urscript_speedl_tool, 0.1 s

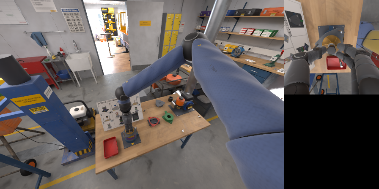R -111 703 435, 0 100 1, 26 0 -97, 30, tips 0 -27 176, 15 26 178, -15 26 178. Base. Camera 888, 0 63 77, 100 0 0

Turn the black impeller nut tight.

speedl(in_tool([-0.003, -0.005, 0.004, -0.01, -0.01, -1.63]), a=5)
rq_move(205)
set_thumb([0.000, 0.000, 0.000])
set_index([0.000, 0.000, 0.000])
set_middle([0.000, -0.006, -0.009])
set_base([0.000, 0.000, 0.00])
